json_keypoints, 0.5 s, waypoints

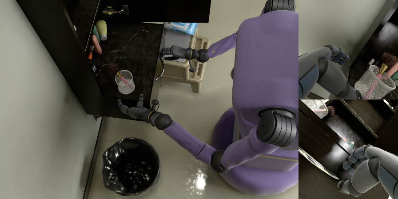R 598 -249 155, 83 0 -56, 56 0 83, 26, tips 17 17 106, 26 59 106, 7 59 106. L 694 85 300, 45 -83 -34, -88 -48 0, 83, tips 17 11 104, 26 -92 107, 7 -92 107. Camera 385 717 1755, 14 -40 -91, -98 -17 -8
{"right": {"points": [498.6, -248.6, 221.9, 585.0, -249.3, 135.5, 610.9, -249.1, 173.7], "thumb": [16.6, 17.3, 105.6], "index": [26.3, 59.1, 105.6], "middle": [7.2, 59.1, 105.6]}, "left": {"points": [641.0, 183.7, 341.6, 649.4, 60.2, 300.4, 739.6, 109.0, 300.1], "thumb": [17.1, 11.4, 104.0], "index": [26.3, -92.0, 106.6], "middle": [7.2, -92.0, 106.6]}}

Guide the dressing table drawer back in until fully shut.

{"right": {"points": [438.6, -249.2, 228.4, 523.3, -250.8, 139.7, 552.1, -250.0, 181.7], "thumb": [16.8, 17.0, 105.6], "index": [26.3, 63.9, 106.2], "middle": [7.2, 63.6, 107.3]}, "left": {"points": [640.9, 183.5, 341.0, 649.9, 59.9, 300.2, 740.1, 108.9, 300.7], "thumb": [16.4, 11.8, 104.1], "index": [26.3, -92.7, 106.5], "middle": [7.2, -92.2, 106.5]}}
